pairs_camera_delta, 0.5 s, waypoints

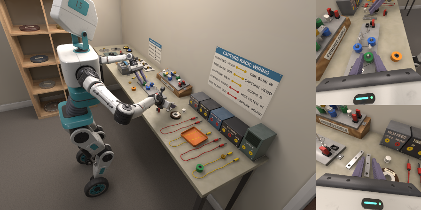R 104 3 1381, 51 15 85, 74 42 -52, 29. L -121 -199 1628, 48 87 -7, -72 35 -59, 36. Base. Camera 818, 7 -82 -57

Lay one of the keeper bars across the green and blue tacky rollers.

R: position x=+1 y=+10 z=+10 rotation rx=+0.1 ry=-0.3 rz=-0.3 | L: position x=+0 y=+0 z=+0 rotation rx=+0.3 ry=+0.0 rz=-0.5 grip=-35
